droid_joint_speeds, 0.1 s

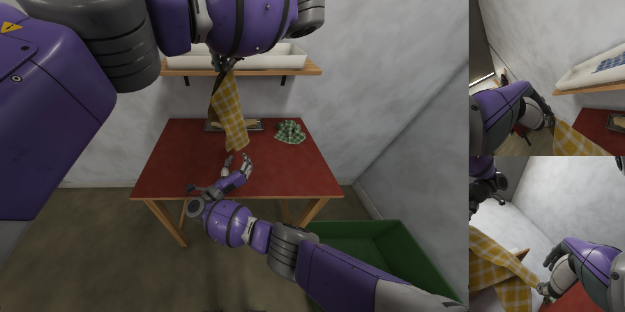R joints 44 -8 -75 55 110 112 -2, 498 -12 168, 98 -17 8, -18 -92 35, 34, tips 15 22 124, 21 71 125, 4 71 125, -13 72 122. L joints 121 -5 -99 60 49 -115 102, 581 28 448, 28 39 -88, -52 -71 -48, 0, tips 15 -40 125, 22 -52 126, 3 -48 126, -12 -47 122. Torso joints 524. Base. Head 0 46. Camera 102 0 582, 70 0 -72, 0 -100 0

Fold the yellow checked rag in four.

[0.07, -0.06, 0.06, -0.16, 0.03, -0.10, 0.05, 0.65, 0.000, 0.000, 0.000, 0.000, 0.000, 0.000, 0.000, 0.000, 0.000, 0.000, 0.000, 0.000, 0.00, 0.00, 0.00, -0.01, 0.00, 0.01, -0.01, 1.00, 0.000, 0.000, 0.000, 0.000, 0.000, 0.000, 0.000, 0.000, 0.000, 0.000, 0.000, 0.000, 0.000, 0.000, 0.000, 0.00, 0.00, 0.00]
